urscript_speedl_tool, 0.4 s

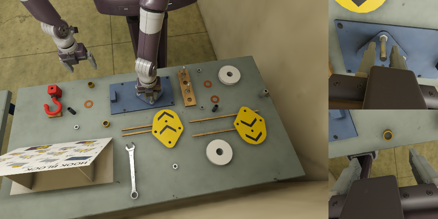R -368 668 497, 0 100 0, -99 0 -17, 94. L -65 738 389, 0 100 -1, -100 0 -7, 30. Base. Camera 816, 0 92 40, 100 0 0

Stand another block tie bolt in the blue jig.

speedl(in_tool([0.000, 0.000, 0.000, 0.00, 0.00, 0.00]), a=5) # right
rq_move(0) # right
speedl(in_tool([0.000, -0.003, -0.050, 0.00, 0.00, 0.00]), a=5) # left
rq_move(175) # left
set_base([0.000, 0.000, 0.000])
